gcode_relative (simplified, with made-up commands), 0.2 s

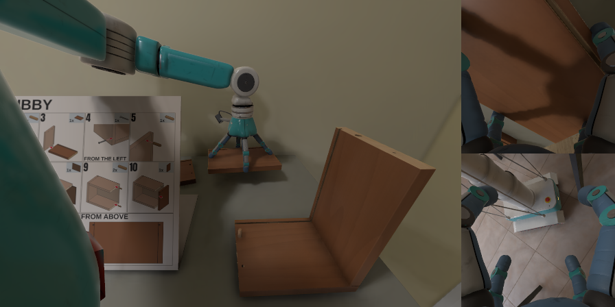R 352 -367 137, -20 67 -72, 39 -62 -68, 101, tips 0 -57 123, 57 0 124, 0 57 123, -57 0 123. L 475 372 68, 1 0 -100, 60 80 1, 123, tips 0 68 123, 93 0 112, 0 -69 123, -91 0 113. Base. Head 47 27. Camera 139 67 306, 61 65 -45, 73 -69 0

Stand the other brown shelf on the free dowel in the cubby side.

T1 G91 G1 X1.0 Y35.3 Z29.7 A1.5 B-3.3 C-2.1 S85.9
T1 M100 (thumb) 0.0 2.9 0.0
T1 M100 (index) -5.7 0.0 -0.1
T1 M100 (middle) 0.0 -6.3 -0.1
T1 M100 (ring) 5.9 0.0 -0.1
T2 G91 G1 X-1.9 Y-17.5 Z40.4 A-1.7 B1.3 C6.5 S108.8
